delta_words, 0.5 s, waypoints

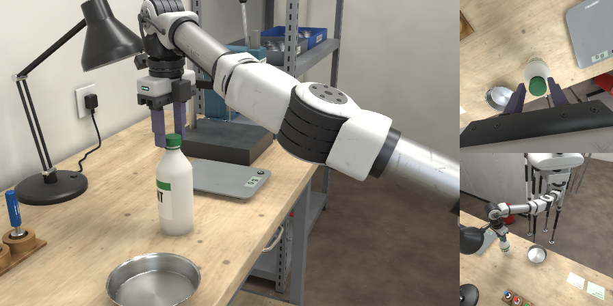R -115 308 862, 0 100 1, 58 -1 81, 45. Camera 1410, 0 37 93, 100 0 0

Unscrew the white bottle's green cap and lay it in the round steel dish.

R right 0 tipaway 0 close 45
